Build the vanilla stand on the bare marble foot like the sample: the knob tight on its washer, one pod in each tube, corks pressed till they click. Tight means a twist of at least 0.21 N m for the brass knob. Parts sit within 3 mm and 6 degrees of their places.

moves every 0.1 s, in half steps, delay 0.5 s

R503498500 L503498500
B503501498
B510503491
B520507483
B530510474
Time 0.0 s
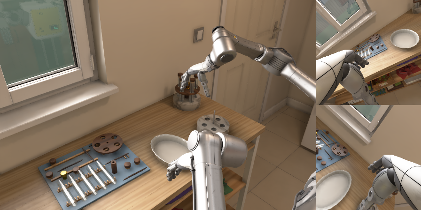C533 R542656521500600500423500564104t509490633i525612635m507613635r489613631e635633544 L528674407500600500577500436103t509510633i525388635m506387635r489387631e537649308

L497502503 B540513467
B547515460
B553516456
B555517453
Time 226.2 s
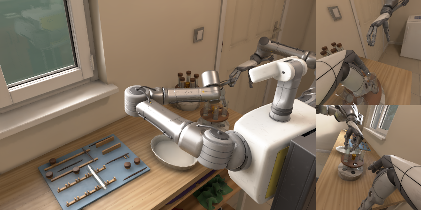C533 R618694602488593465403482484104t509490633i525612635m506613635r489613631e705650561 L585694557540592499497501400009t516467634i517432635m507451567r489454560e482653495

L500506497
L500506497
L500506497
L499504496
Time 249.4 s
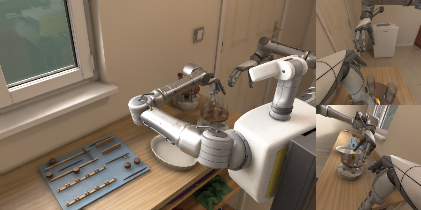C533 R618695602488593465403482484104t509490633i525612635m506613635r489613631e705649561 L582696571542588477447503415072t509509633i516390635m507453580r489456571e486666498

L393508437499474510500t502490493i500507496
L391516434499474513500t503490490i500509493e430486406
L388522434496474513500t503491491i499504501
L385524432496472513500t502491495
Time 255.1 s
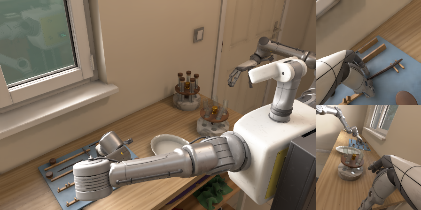C533 R618694601488593465403482484104t509490633i525612635m506613635r489613631e705650561 L445737496504600503558500419005t517464622i519434624m507453580r489456572e458653391

Lt500499500i500502499r500500499
Lt500496498i500504497m500500497r500500497
hold
Lt501494498i501506498m500500496r500500497
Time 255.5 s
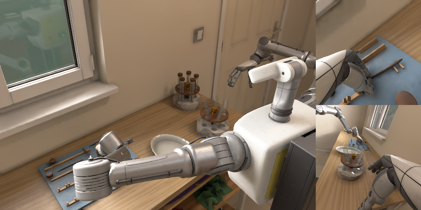C533 R618694601488593465403482484104t509490633i525612635m506613635r489613631e705650561 L445737496504600503558500419000t518460622i519440624m507453580r489456572e458653391

Lm500500497r500500497
Lm500500497r500500497
Lm500500497r500500497
hold
Lm500500497r500499497
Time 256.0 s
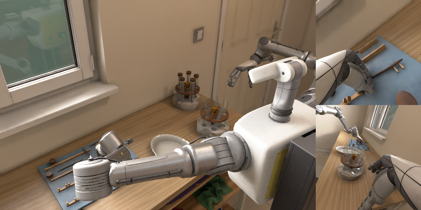C533 R618694602488593465403482484104t509490633i525612635m506613635r489613631e705650562 L445737496504600503558500419000t518459622i519441624m507453577r489456569e458653391

L501498499
L501494499
L501484499i501505497m500499498r500499499
L501474499500502500500
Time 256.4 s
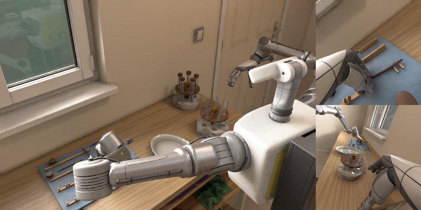C533 R618694601488593465403482484104t509490633i525612635m506613635r489613631e705650562 L445737496504600503558500419000t518459623i519442624m507453573r489456565e458653391

L501462499
L500458500
L499464499
L501476499
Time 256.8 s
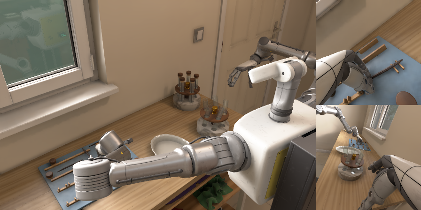C533 R618694602488593465403482484104t509490633i525612635m506613635r489613631e705650562 L445735497504600503558500419000t518459623i519442625m507452571r489455563e458652391

hold
hold
L500498497
hold
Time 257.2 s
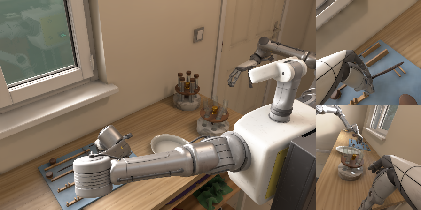C533 R618694601488593465403482484104t509490633i525612635m506613635r489613631e705650561 L445728497504600503558500418000t518459623i519441624m507452569r489455562e459647390

L501496499
L506482503501502501500
L514462511501504504500
L538440535503510517500
L563428562504518530500
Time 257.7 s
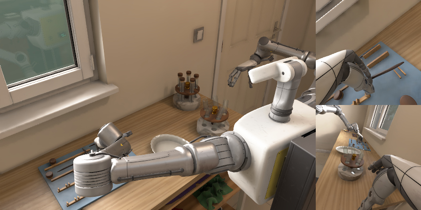C533 R618694601488593465403482484104t509490633i525612635m506613635r489613631e705650562 L445727497504600503558500418000t518459623i519441624m507452569r489455562e459646390

L584430583507524538500e474540567
L594436593509528542500e471556592
L597442595510528544500e470564608
L598446594509528542500e475564627
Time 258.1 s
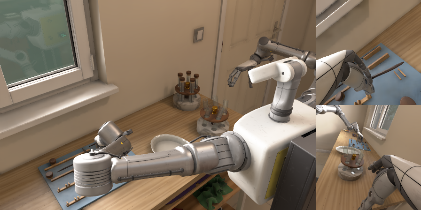C533 R618694601488593465403482484104t509490633i525612635m506613635r489613631e705650561 L448720500499600504555504416000t518459623i519441624m507452569r489455562e459645390

L601444591510528544500e487556639
L605444587509530545500
L608442578510530547500
L612442571510530547500
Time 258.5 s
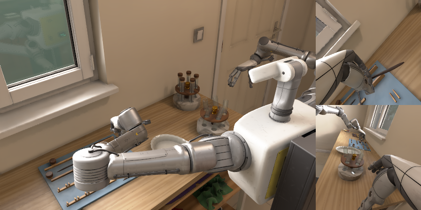C533 R618695602489593465403482484104t509490633i525612635m506613635r489613631e705650562 L465707518472595512535522409000t518459623i519441624m507452569r489455562e453655407

L616444561510530547500e532512641
L619444556509530548500e539496637
L623444546509530548500e546486630
L625446536510530547500e553478620
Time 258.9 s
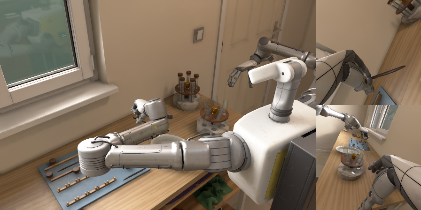C533 R618694602488593465403482484104t509490633i525612635m506613635r489613631e705650561 L485694537447581526507534406000t518459623i519441624m507452569r489455562e452665435

L627442527510530547500e559470611
L627444519509530545500e563462604
L627446513509530545500e566456596
L627448510509530545500e567448586
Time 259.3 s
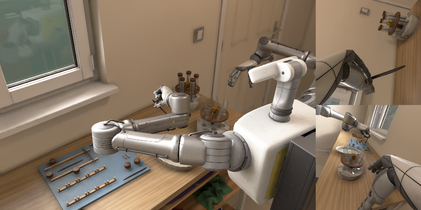C533 R618695602488593465403482484104t509490633i525612635m506613635r489613631e705651561 L509682550431558543475537411000t518459623i519441624m507452569r489455562e460665463

L623446509510530544500e573440574
L615458506507528541500e568446562
L592476506506522534500e553462546
L566502504504516524500e543486534
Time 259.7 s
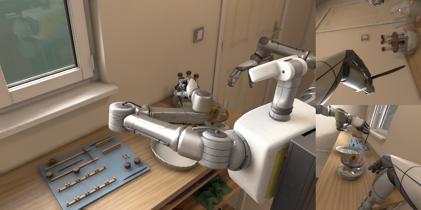C533 R619695602488593465403482484104t509490633i525612635m506613635r489613631e705651561 L532671555427534559449531420000t518459623i519441624m507452569r489455562e473658486

L533518501503510511500e521504515
L510518499
L499512496
L499502496500500500500
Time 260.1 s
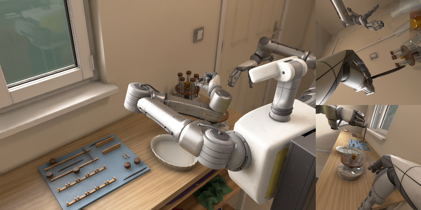C533 R619694602488593465403482484104t509490633i525612635m506613635r489613631e705650561 L557660558434508574427516433000t518459623i519441624m507452569r489455562e488647499

hold
hold
hold
hold
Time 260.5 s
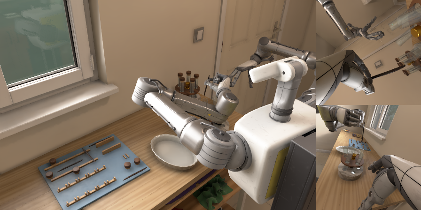C533 R618695602488593465403482484104t509490633i525612635m506613635r489613631e705650561 L564663560438501578422511438000t518459623i519441624m507452569r489455562e491648502

hold
L497498494
hold
hold
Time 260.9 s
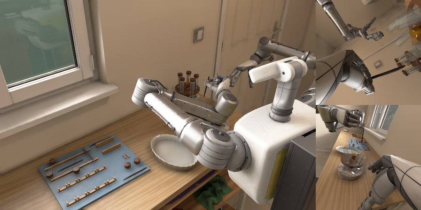C533 R619695602488593465403482484104t509490633i525612635m506613635r489613631e705650561 L564664559438501578422511438000t518459623i519441624m507452569r489455562e491648502

Lt501493497i500504498
hold
L497500497497500497500
L497502497493500493500
L497504497484500487500
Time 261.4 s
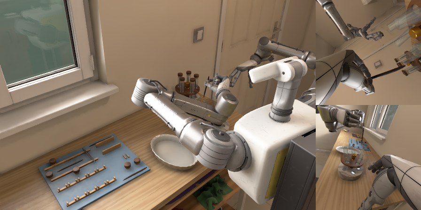C533 R618694602488593465403482484104t509490633i525612635m506613635r489613631e705650561 L563664559438501578422511438000t518459623i519441624m507452569r489455562e491648502

L497506497476500479500
L496512496477500480500
L499522496486502489500
L500534497e497520497
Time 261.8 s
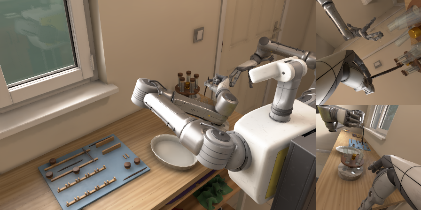C533 R619695602488593465403482484104t509490633i525612635m506613635r489613631e705650561 L563664559438504578423511438000t518458622i519440625m507452569r489455562e490648501

L500548497500500500500t500495498i501506497e503528503
L500558497
L501562496
L499564496
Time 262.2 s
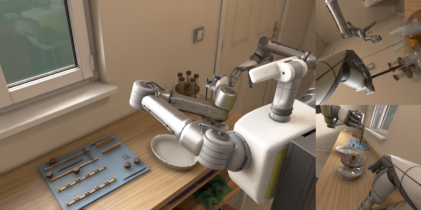C533 R618694602488593465403482484104t509490633i525612635m506613635r489613631e705650561 L563668559439522576424511436000t518458622i519440625m507452569r489455562e488651500

L500560497e503542500
L500550497e501534499
L500536497e501524499
L499522496
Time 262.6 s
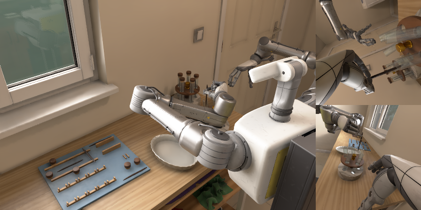C533 R619695602488593465403482484104t509490633i525612635m506613635r489613631e705650561 L563679559439522576424511436000t518458622i519440625m507452569r489455562e488658500

hold
hold
L500498497
Lt500496499i501507497
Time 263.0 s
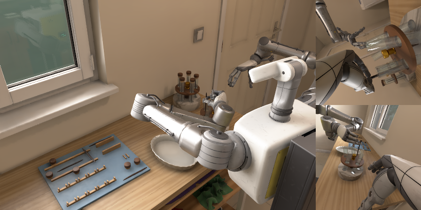C533 R619695602488593465403482484104t509490633i525612635m506613635r489613631e705650561 L563690559439522576424511436000t518458622i519440625m507452569r489455562e489666500

hold
Lt500497499i501505497
Lt500499499i500502499
Lt500500499i500499500
Lt500501500
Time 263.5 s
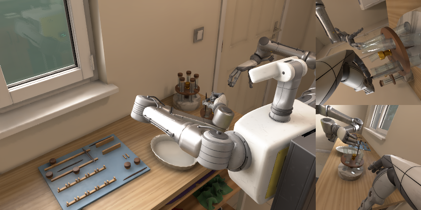C533 R618694602488593465403482484104t509490633i525612635m506613635r489613631e705650561 L563691559439522576424511436000t518458622i519440625m507452569r489455562e489667500

Li500498500
Lt499503500i499496499m500500502r500501502
Lt499506500i499494499m500502504r500501505
Lt499505500i499496499m500502506r500501506
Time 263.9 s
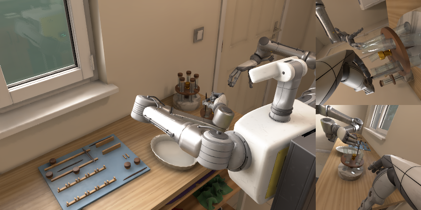C533 R618695602488593465403482484104t509490633i525612635m506613635r489613631e705650561 L563691559439522576424511436000t518458622i519440625m507452569r489455562e489667500

Li500498500m499501508r500501506
Lr500501504
Lm500499504
Lm500499502r500500501
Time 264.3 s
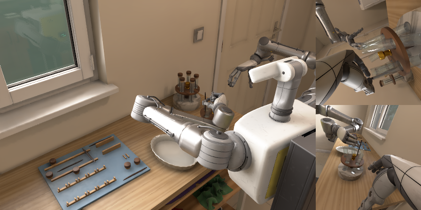C533 R618694602488593465403482484104t509490633i525612635m506613635r489613631e705650561 L563691559439522576424511436002t518462622i518435624m507453572r489456566e489667500

Lr500500501
hold
hold
hold
